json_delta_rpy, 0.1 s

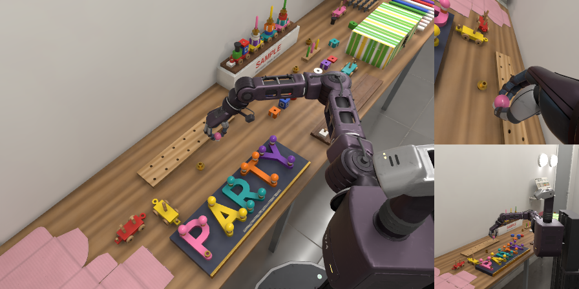R 400 -438 132, -1 -1 -100, 96 27 -2, 18, tips 13 22 105, 20 53 106, 5 53 105, -8 34 48, -18 34 44. Base. Camera 370 271 994, 3 -61 -79, -100 -4 -1

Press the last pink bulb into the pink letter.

{"arm": {"position": {"x": 2.5, "y": 23.4, "z": 1.0}, "rotation": {"roll": 0.0, "pitch": 0.2, "yaw": 3.0}, "grip": 0.04, "ring": {"ring_x": 0.1, "ring_y": 0.9, "ring_z": -0.8}, "little": {"little_x": -0.3, "little_y": 1.0, "little_z": -1.0}}}
